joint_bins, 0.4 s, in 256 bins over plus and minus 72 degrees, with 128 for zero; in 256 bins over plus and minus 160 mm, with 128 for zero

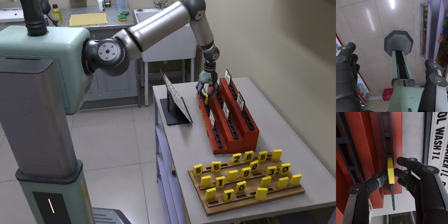R joints -46 130 -9 87 -27 31 19, 456 -596 87, -1 4 -100, -18 98 4, 6, tips 0 -14 145, 23 18 147, 0 9 147, -23 18 147. L joints 156 33 -115 122 -75 53 -97, 381 150 433, 0 0 -100, 0 -100 0, 126, tips 0 76 145, 23 -74 147, 0 -74 147, -23 -74 147. Torso joints 795. Base. Camera -849 -524 890, 82 8 -57, 9 -100 0

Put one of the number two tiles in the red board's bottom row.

126 128 129 127 129 128 128 0 128 128 128 128 128 128 128 128 128 128 128 128 128 128 128 128 128 128 128 255 128 128 128 128 128 128 128 128 128 128 128 128 128 128 128 128
